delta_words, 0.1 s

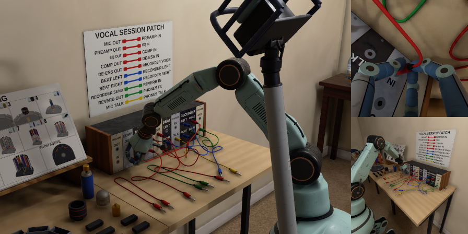R -170 733 1540, -32 89 33, -53 12 -84, 6, tips 0 -14 146, 7 6 144, -4 8 144. Base. Camera 782, 0 33 94, 100 0 0

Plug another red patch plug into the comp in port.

R left 11 up 1 away 9 tipaway 0 open 23t500530480i470481472m527478473 B500500500
